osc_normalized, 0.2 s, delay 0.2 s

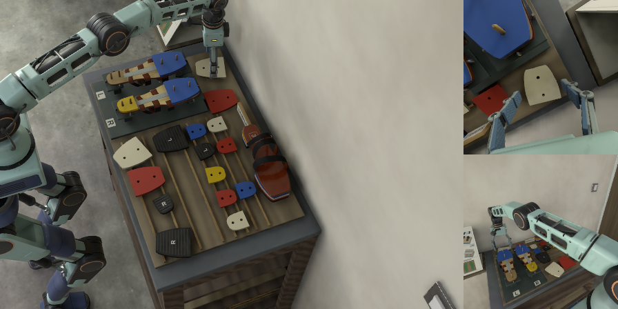R 704 202 52, 0 0 -100, 28 96 0, 98. Base. Camera 191 -1049 1612, 24 48 -84, 93 -37 5

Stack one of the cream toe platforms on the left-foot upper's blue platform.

[-0.002, 0.000, -0.031, 0.000, 0.000, 0.000, -0.42, 0.000, 0.000, 0.000]
